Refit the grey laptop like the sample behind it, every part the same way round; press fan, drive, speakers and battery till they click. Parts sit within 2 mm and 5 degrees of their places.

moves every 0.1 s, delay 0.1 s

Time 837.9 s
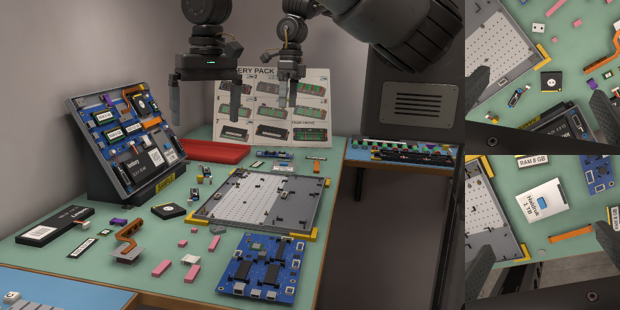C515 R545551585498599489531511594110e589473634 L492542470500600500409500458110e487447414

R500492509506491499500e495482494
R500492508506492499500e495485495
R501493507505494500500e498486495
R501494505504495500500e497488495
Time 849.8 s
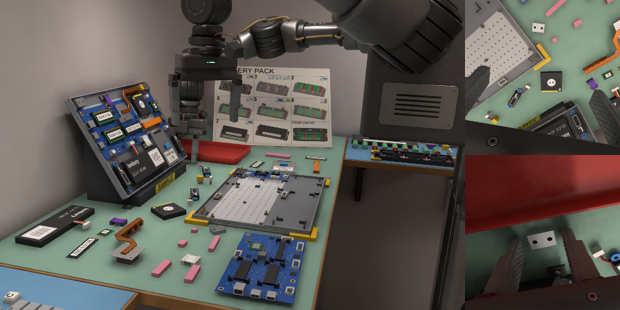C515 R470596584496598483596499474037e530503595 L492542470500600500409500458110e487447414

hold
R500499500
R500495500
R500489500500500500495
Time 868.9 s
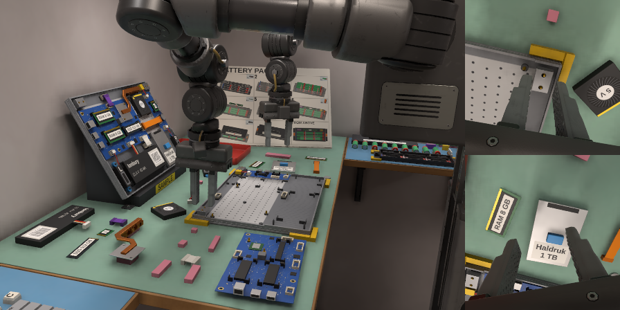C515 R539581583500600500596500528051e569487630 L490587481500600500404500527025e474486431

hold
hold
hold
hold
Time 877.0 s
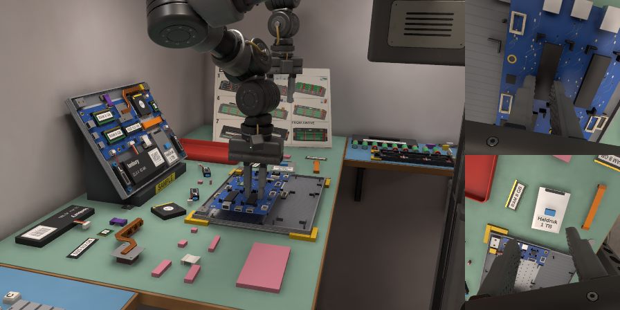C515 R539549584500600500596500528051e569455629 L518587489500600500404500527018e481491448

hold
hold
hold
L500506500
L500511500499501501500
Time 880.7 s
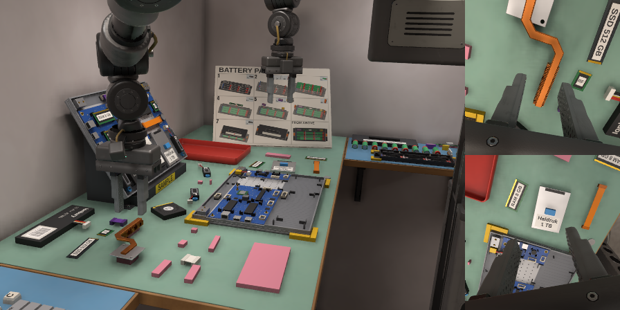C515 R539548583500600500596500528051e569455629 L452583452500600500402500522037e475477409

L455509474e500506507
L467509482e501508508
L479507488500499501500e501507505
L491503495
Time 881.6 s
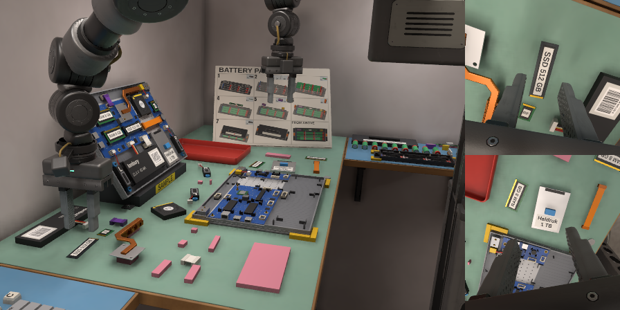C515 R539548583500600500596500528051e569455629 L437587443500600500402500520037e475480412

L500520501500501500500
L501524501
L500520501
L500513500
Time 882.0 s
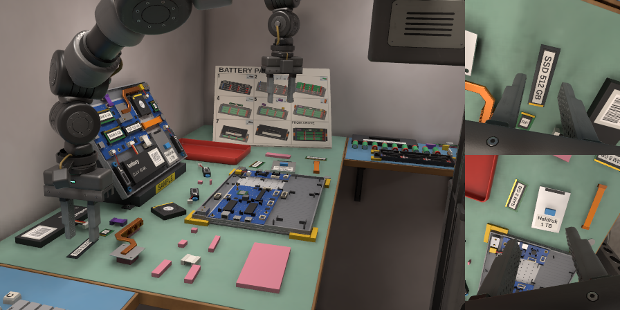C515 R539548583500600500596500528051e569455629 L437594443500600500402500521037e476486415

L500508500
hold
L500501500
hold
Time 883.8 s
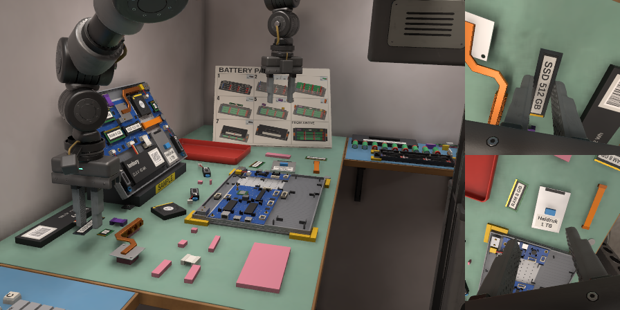C515 R539548583500600500596500528051e569455629 L443585448500600500402500521021e475478410

L548498535
L550500537500501499500
L551500537500501499500
L551500536
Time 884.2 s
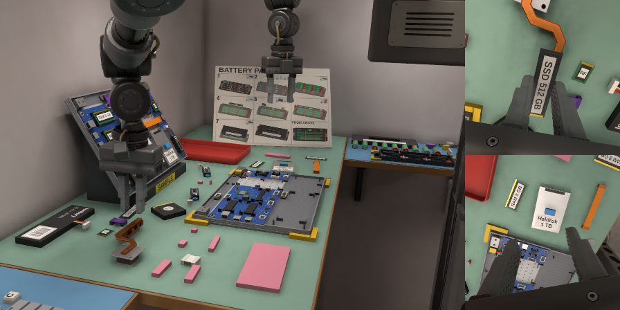C515 R539548583500600500596500528051e569455629 L462584462500600500402500522021e475479414

L551500536500502500500e501507526
L551500536e502507533
L551500537e503507537
L551500537500501499500
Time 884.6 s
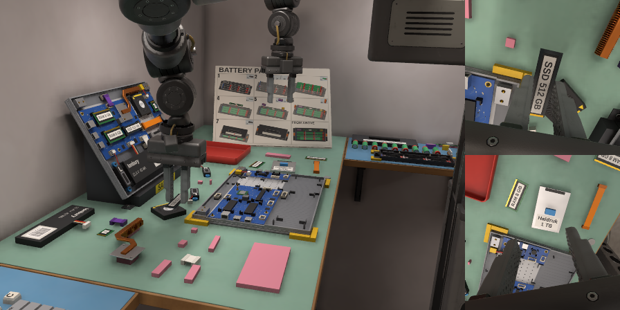C515 R539548583500600500596500528051e569455629 L482584477499600500403499524021e475482427

L550500536
L550500536500501500500
L551500536500501500500
L550500537
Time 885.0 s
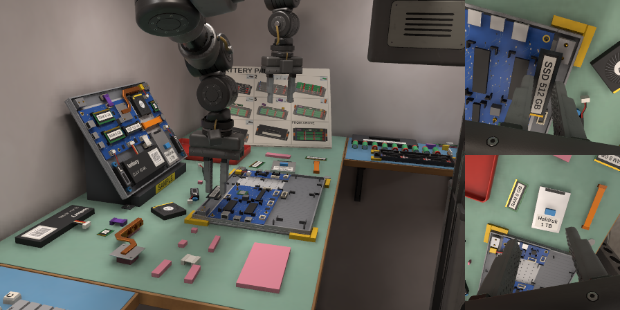C515 R539548583500600500596500528051e569455629 L502584492500600500403500525021e479487444

L549503535500501500500e520510548
L546507533500502500500e522511545
L537509526e521511537
L525508518
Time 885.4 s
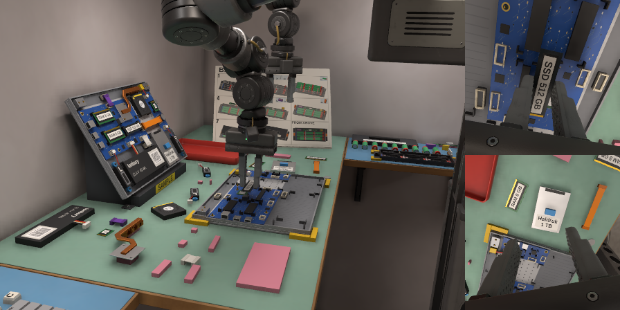C515 R539549584500600500596500528051e569455629 L519586505500600499404500527021e487491461

L514505510
L506502504
hold
hold
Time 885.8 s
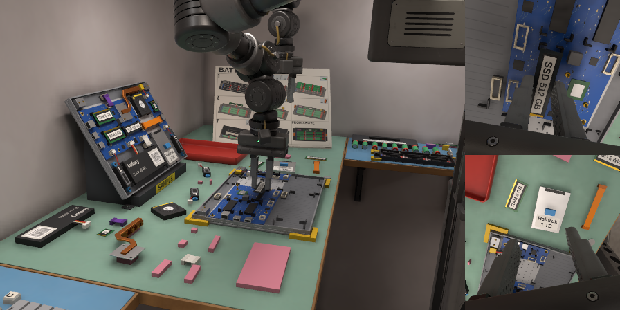C515 R539548583500600500596500528051e569455629 L523588508500600500404500527021e489493465

L500500500
L500501500
L500506500
L500510500
L500510500
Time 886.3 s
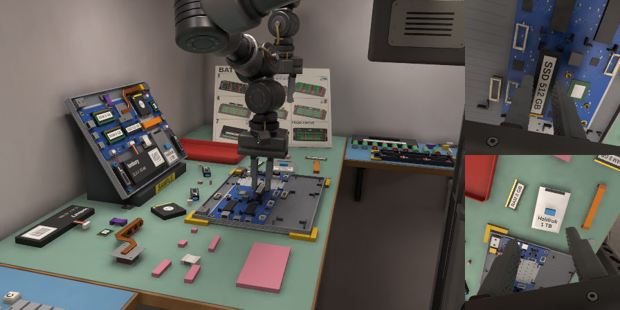C515 R539548583500600500596500528051e569455629 L523590508500600500404500527021e490494465

L500508500500501500500
L500506500
L500505500
hold
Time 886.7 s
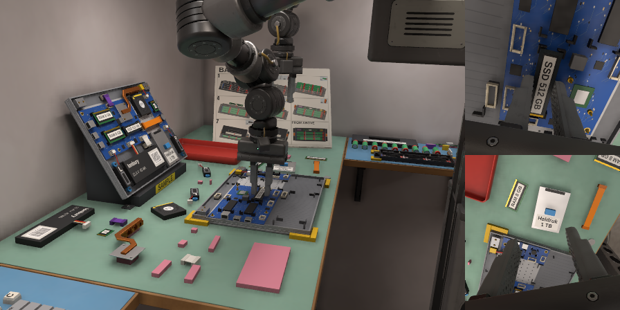C515 R539548583500600500596500528051e569455629 L523592508500600500404500528021e491496465

hold
hold
L500503500500500500510
L500503500500500500505
hold
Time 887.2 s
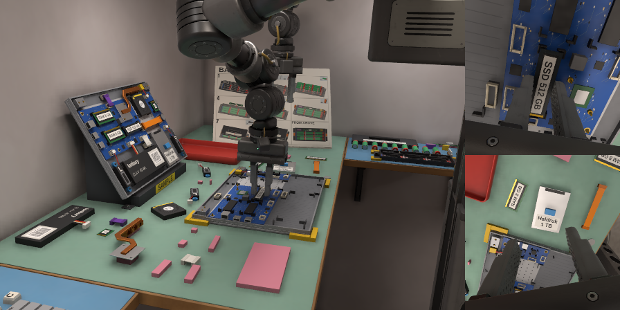C515 R539548583500600500596500528051e569455629 L523592508500600500404500528031e491496465

hold
hold
hold
L500498500
L500495500
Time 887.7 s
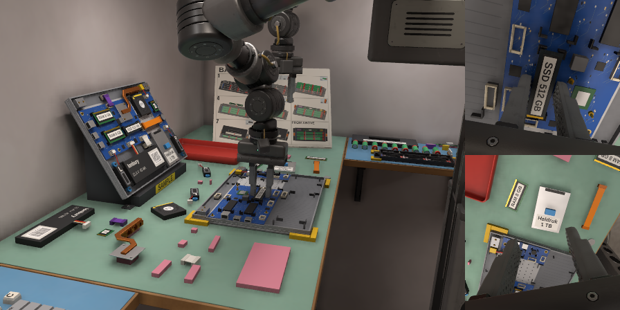C515 R539548583500600500596500528051e569455629 L523593508500600500404500528026e491496465

L500491500
L500485500
L498481498
L489480491
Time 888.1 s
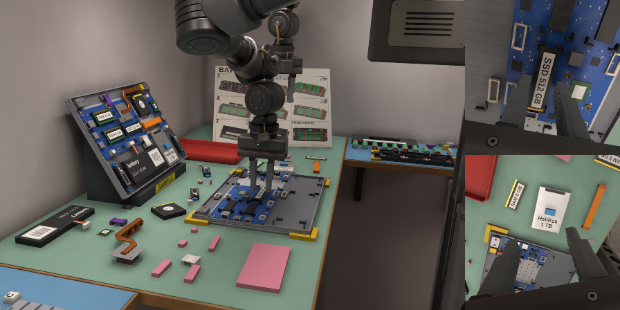C515 R539548583500600500596500528051e569455629 L523587508500600500404500528026e489493465

L478482482500500500497
L465489473
L458495466500501499500e478486458
L454500463
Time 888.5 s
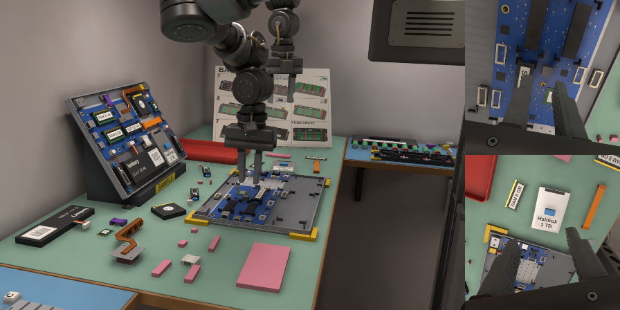C515 R539548583500600500596500528051e569455630 L511583499500600500404500528023e482487453

L453500463500501500500
L454500463500501500500
L454500463
L454500464500501500500
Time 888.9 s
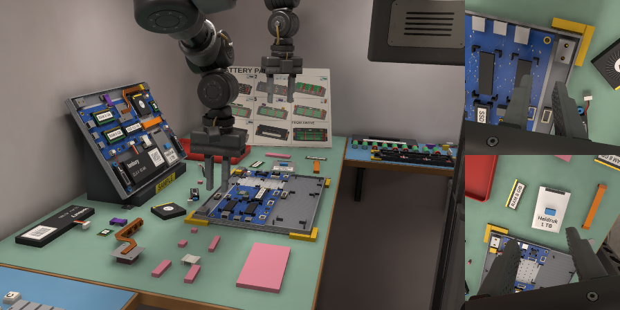C515 R539548583500600500596500528051e569455630 L493583484501600500404501529023e476483434

L454500464e494489462
L454500464500501501500e496489463
L453500463500501501500e497488466
L454500463
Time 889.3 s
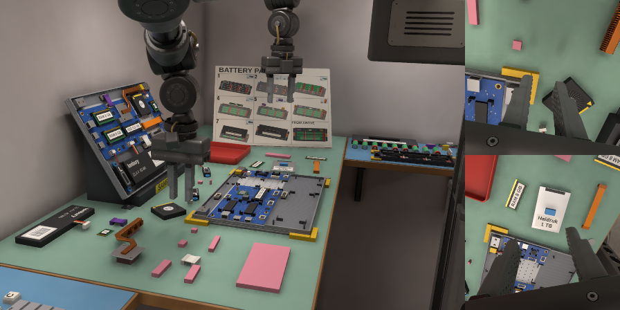C515 R539548583500600500596500528051e569455629 L475583469500600500405500531023e475479419

L454500464500501500500
L457504466
L461508470500501500500
L471509477
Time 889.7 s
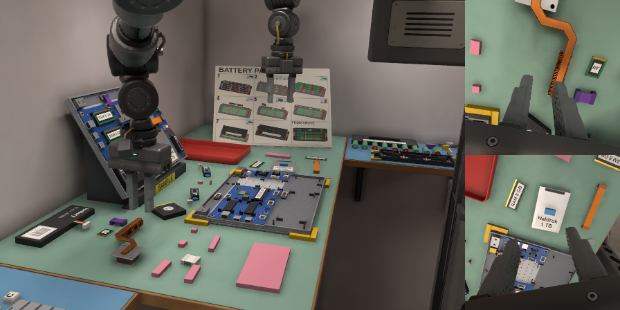C515 R539548583500600500596500528051e569455630 L458584455500600500405501532023e475478410

L481506485
L492503493
L498501497
hold
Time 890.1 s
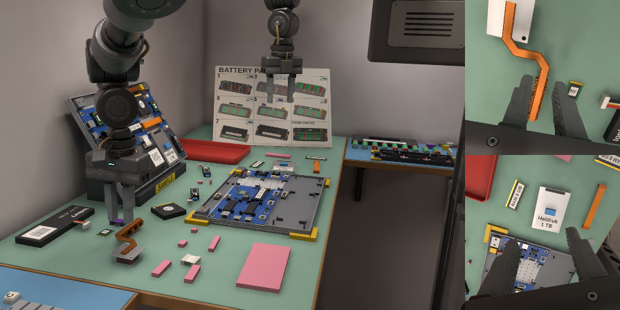C515 R539548583500600500596500528051e569455630 L453586451500600500405500532023e476479408

hold
hold
L500507501
L500513501
L500515501501501500500
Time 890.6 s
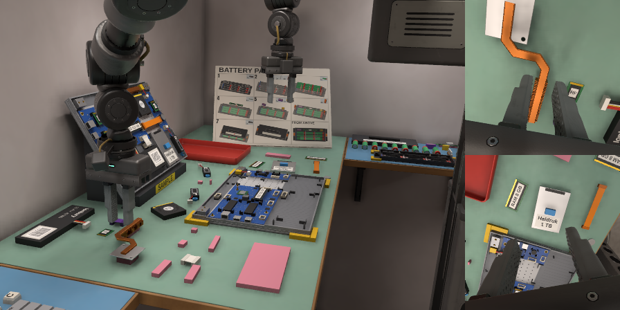C515 R539548583500600500596500528051e569455629 L453588451500600500405500532023e476481409

L499512501501500501500
L500508501
L501505500
L500502500
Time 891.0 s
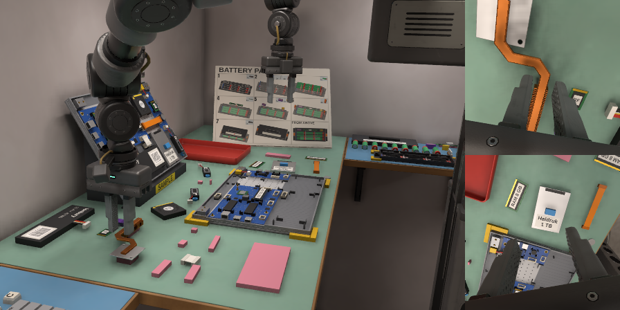C515 R539548583500600500596500528051e569455629 L453592452500600500405499532023e476483410

hold
hold
L500500500500500500483
hold
hold
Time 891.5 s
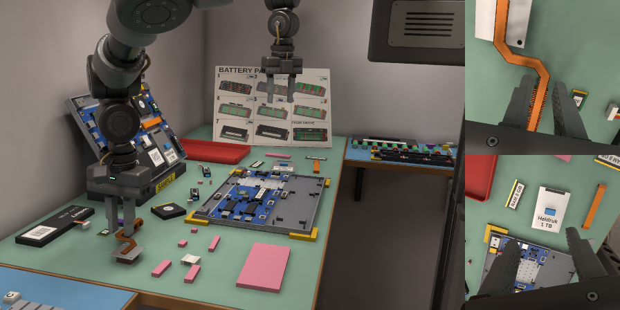C515 R539548583500600500596500528051e569455629 L453592452499600500405499532021e476484410

hold
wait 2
L500499500500500500496
L500496500
L500491500
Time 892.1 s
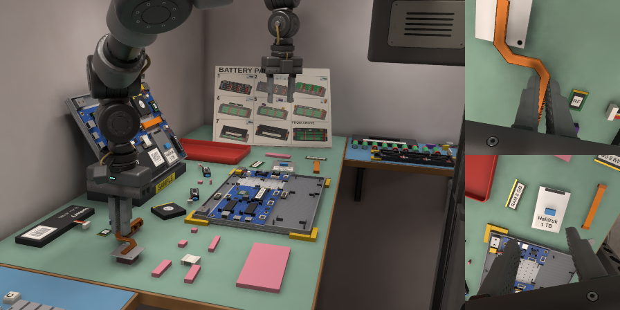C515 R539548583500600500596500528051e569455629 L453592452499600500405499532009e476483410

L500484500e497486499
L502480502e497483498
L509478512
L517480524
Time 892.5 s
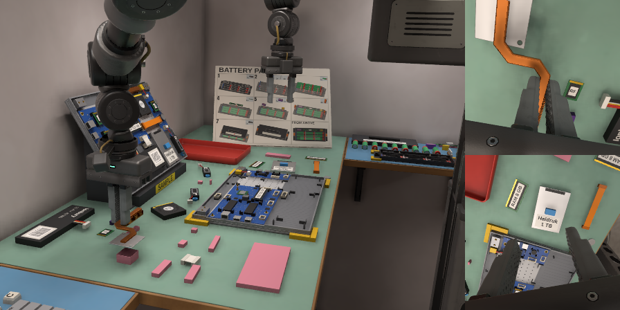C515 R539548583500600500596500528051e569455629 L454585453499600500405499532009e475478409

L525486538
L532494546500499499500
L535500550
L535501551500499500500e502506544
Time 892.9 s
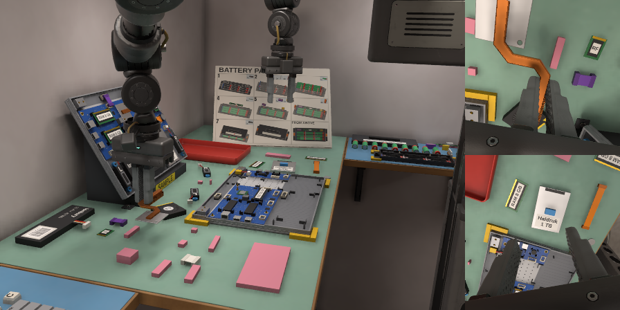C515 R539548583500600500596500528051e569455629 L465582470500600500405500531009e475478420

L535500551500499500500
L535499551500499500500
L535499551
L535500550500499500500
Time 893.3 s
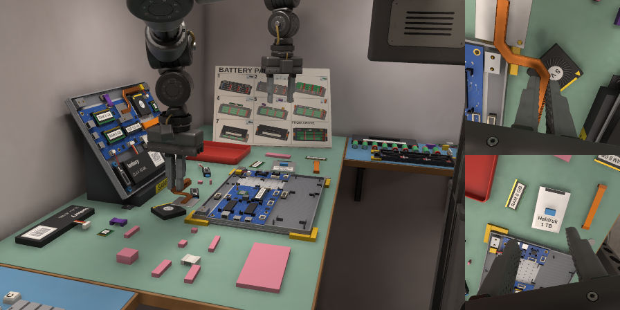C515 R539548583500600500596500528051e569455629 L478582490500600500405500530009e477481438

L535500550500498500500
L535500551e518505551
L535499551500499500500
L534500550
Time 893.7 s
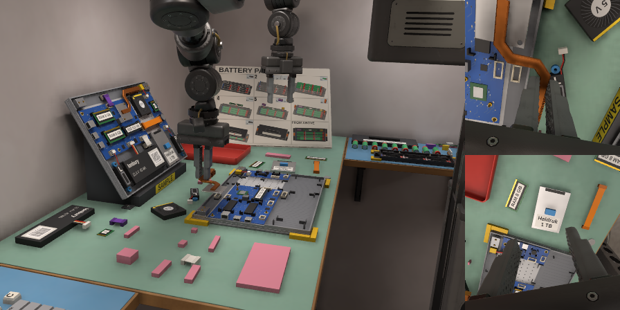C515 R539548583500600500596500528051e569455629 L491582510500600500404500528009e483484458

L533504548500499500500
L529509542
L522509531
L514506520
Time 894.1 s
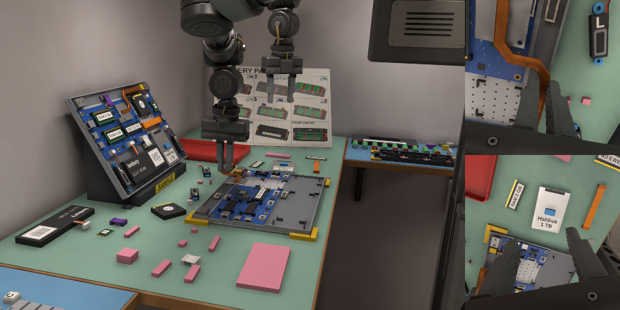C515 R539548584500600500596500528051e569455629 L503584528500600499404500528009e494488475

L506503509
hold
hold
L500500499500499500500
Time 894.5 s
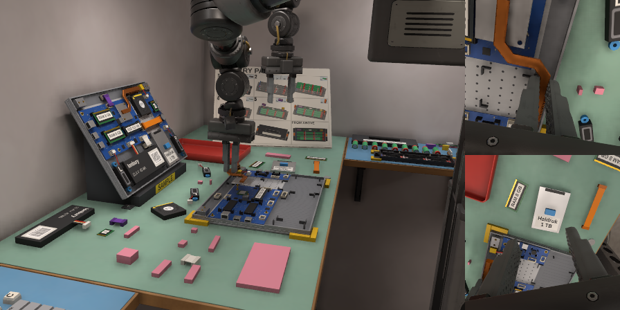C515 R539548583500600500596500528051e569455629 L504585530500600500404500528009e496488477

hold
hold
L500499500
hold
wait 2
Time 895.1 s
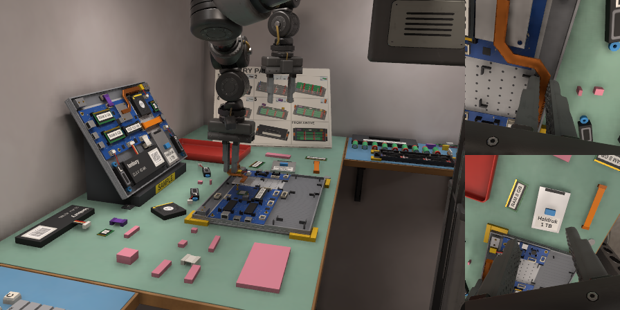C515 R539548583500600500596500528051e569455630 L504585530500600500404500527009e496489477

L500499500
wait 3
L500508500
L500515500501501500500
L500516500
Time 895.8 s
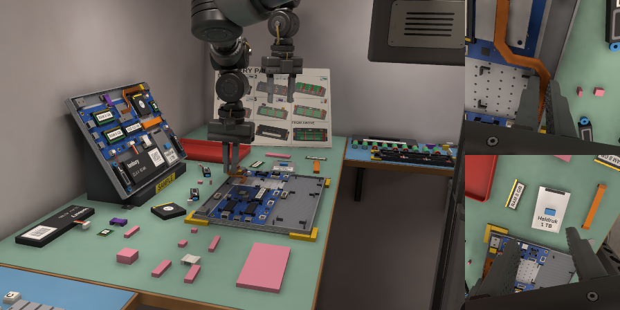C515 R539548583500600500596500528051e569455630 L504588530500600500404500527009e496490477

L500510500
L501506500
L501504500
L500504500
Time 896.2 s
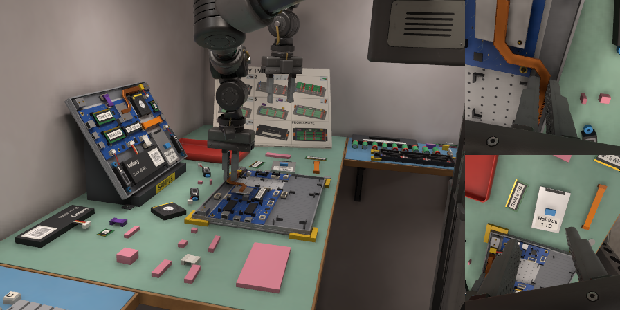C515 R539548583500600500596500528051e569455629 L504591530500600501404500528009e497493477

L500504500
hold
hold
R508509503500506500500 L500502499500500499510
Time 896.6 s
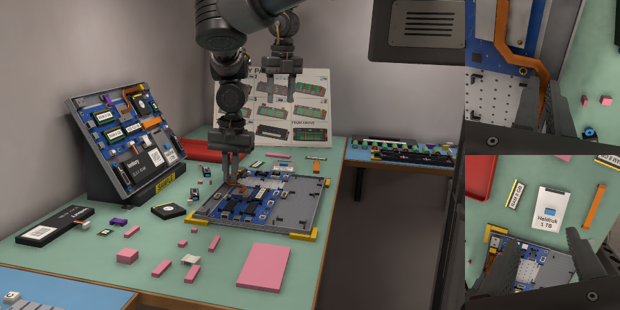C515 R539548583500600500596500528051e569455629 L504592530500600500404499528009e498493477

R517519506500512500500 L500501499500500499506
R525527509500516500500 L500497499
R527529510500518500500 L500492499
R522524508500515500500 L500485500e495487500
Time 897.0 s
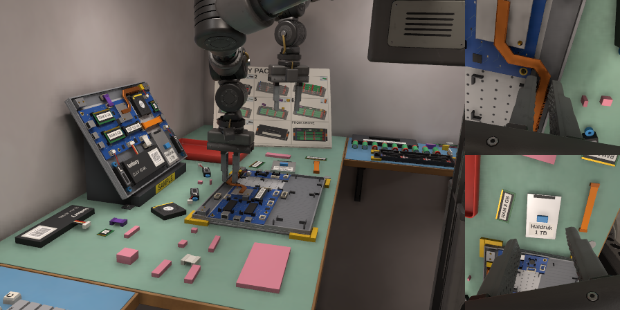C515 R547558587500600500600500509051e575462633 L504591530500600501404500528015e497492477

R515516505500510500500 L500481498500501500500
R507507502 L498482490500505500500
L496485479500510500500
L494491468500515500500
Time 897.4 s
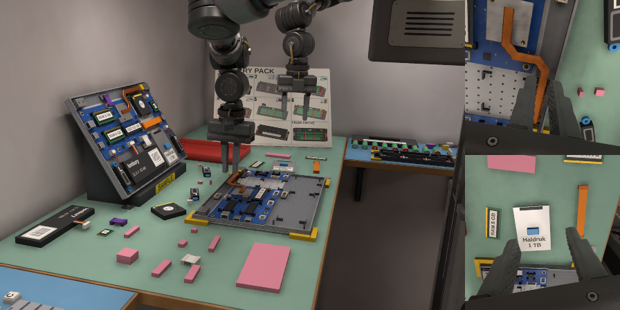C515 R551562588500600500600500501051e579465634 L504584526500600500406500534015e493487473

L492496461500519500525
L492500458499520500500
L492500458500521500500
L493500458500521500500e482490468
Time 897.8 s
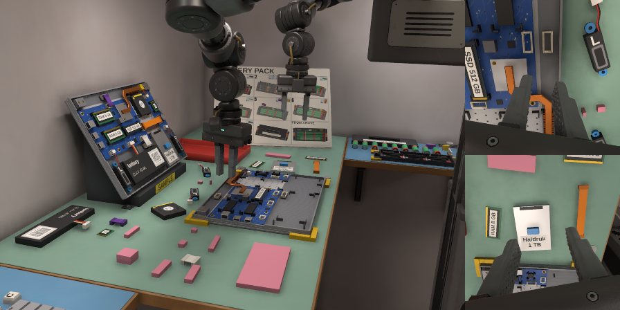C515 R551562588500600500600500501051e579465634 L501583511500600500418500557038e484484460

L492500458500521500500
L492500457499520500500
L492500458499520500500
L492500458500521500500
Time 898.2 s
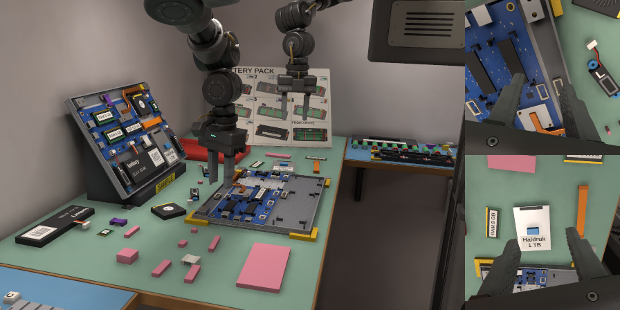C515 R551562588500600500600500501051e579465634 L498583494500600500437500578040e479480447

L492500458500521500500
L492500458500520500500e491490465
L493500458500520500500
L493500458500520500500
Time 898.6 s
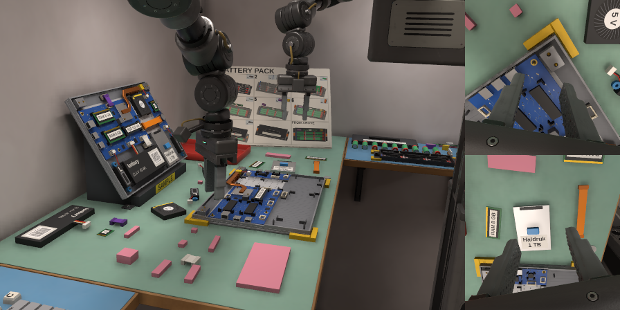C515 R551562588500600500600500501051e579465634 L495583477500600501462499592040e475477433

L492500458499521500500e496498459
L492500458499521500500e498502454
L492500458500521500500e501502454
L492500458500520500500e503502450
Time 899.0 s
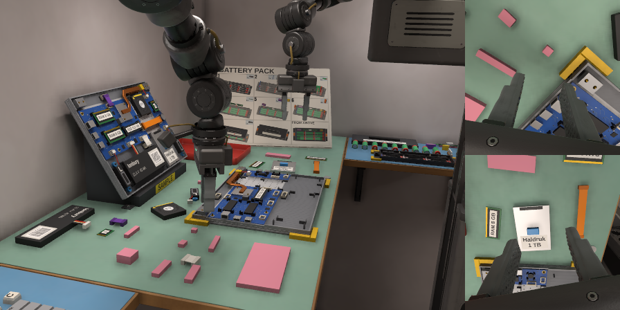C515 R551562588500600500600500501051e579465634 L493583461500600500490500599040e475477415

L492500458500520500500e506502452
L493502458500520500500e508501453
L493503459500521500500e511504454
L493506460500520500500e514508455
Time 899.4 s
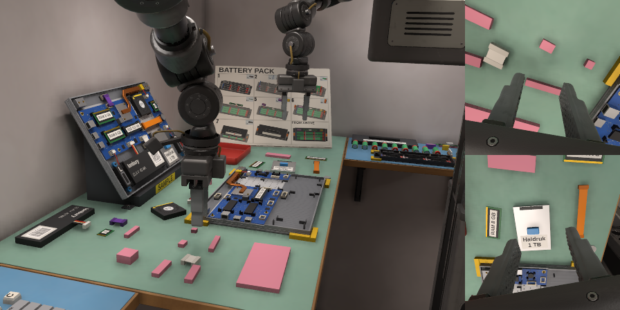C515 R551562588500600500600500501051e579465634 L490584444500600500517500598040e478477396

L493508464500518500500
L495507473500513500500
L497505484500508500500
L499503493499504500500
